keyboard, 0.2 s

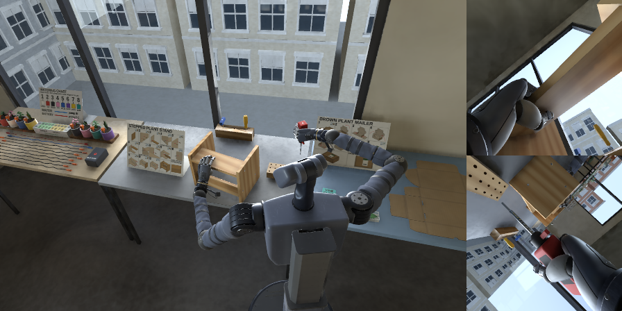R 275 1063 1352, -24 10 96, -92 29 -26, 0, tips 24 34 125, 21 48 113, 5 33 94, -8 31 94, -26 43 104. L -209 1202 1293, 32 0 95, -3 100 1, 11, tips 18 -31 124, 22 -57 125, 2 -57 124, -12 -56 121, -28 -56 109. Base. Camera 2225, -5 67 74, 100 8 0

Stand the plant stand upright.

L> a2 f2 l1 x11
